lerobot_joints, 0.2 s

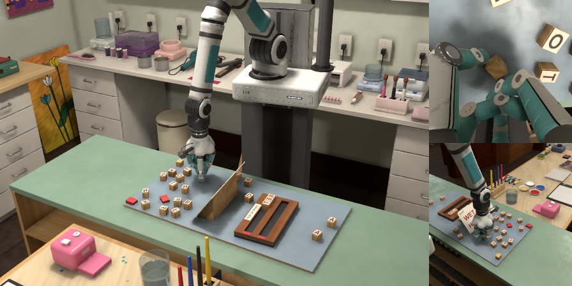R joints 18 34 126 -1 20 141, 444 -124 40, 0 0 -100, -93 -37 0, 30, tips 0 -37 147, -14 4 119, 9 13 146, -9 13 146, 20 7 92. Torso joints 723. Base. Camera 1795 496 927, -82 -34 -46, -37 93 -4
{"j1.pos": 17.9, "j2.pos": 34.2, "j3.pos": 126.2, "j4.pos": -0.7, "j5.pos": 19.6, "j6.pos": 141.2, "grip.pos": 19, "thumb_x.pos": 0.0, "thumb_y.pos": -36.8, "thumb_z.pos": 146.7, "index_x.pos": -13.6, "index_y.pos": 4.3, "index_z.pos": 118.6, "middle_x.pos": 9.3, "middle_y.pos": 13.2, "middle_z.pos": 146.4, "ring_x.pos": -9.2, "ring_y.pos": 13.3, "ring_z.pos": 146.4, "little_x.pos": 19.8, "little_y.pos": 7.0, "little_z.pos": 91.7, "t1.pos": 722.9, "forward.pos": 0.0, "left.pos": 0.0, "turn_left.pos": 0.0}

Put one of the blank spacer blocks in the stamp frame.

{"j1.pos": 17.9, "j2.pos": 35.0, "j3.pos": 126.0, "j4.pos": -0.7, "j5.pos": 19.0, "j6.pos": 141.1, "grip.pos": 19, "thumb_x.pos": 0.0, "thumb_y.pos": -37.1, "thumb_z.pos": 146.9, "index_x.pos": -16.7, "index_y.pos": 5.3, "index_z.pos": 114.8, "middle_x.pos": 9.3, "middle_y.pos": 13.3, "middle_z.pos": 146.4, "ring_x.pos": -9.2, "ring_y.pos": 13.4, "ring_z.pos": 146.3, "little_x.pos": 19.6, "little_y.pos": 6.6, "little_z.pos": 93.0, "t1.pos": 722.9, "forward.pos": 0.0, "left.pos": 0.2, "turn_left.pos": 0.0}
